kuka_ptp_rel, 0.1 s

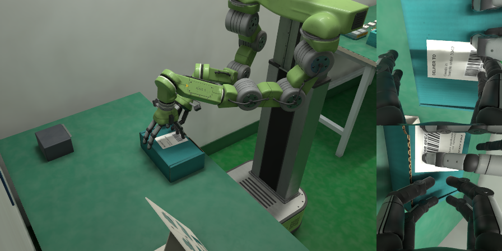R joints -16 -43 69 94 19 -86 32, 523 -96 897, 73 10 -68, 67 10 74, 17, tips 18 -14 145, 18 19 147, -18 19 146, -18 -9 145. L joints -25 23 61 28 48 -135 72, 585 -29 897, 10 -1 -99, -99 4 -10, 126, tips 18 74 147, 18 -74 147, -18 -74 146, -18 78 145. Torso joints 620. Base. Camera 1136 932 1830, -45 -65 -62, -83 56 1

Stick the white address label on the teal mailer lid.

R: GRIP(33.0)
R: SET_thumb({thumb_x -0.1, thumb_y -1.5, thumb_z 0.2})
R: SET_ring({ring_x 0.0, ring_y -2.8, ring_z 0.3})
L: PTP_REL {A1 0.58, A2 0.47, A3 -0.31, A4 -0.33, A5 0.23, A6 -0.09, A7 -0.55}
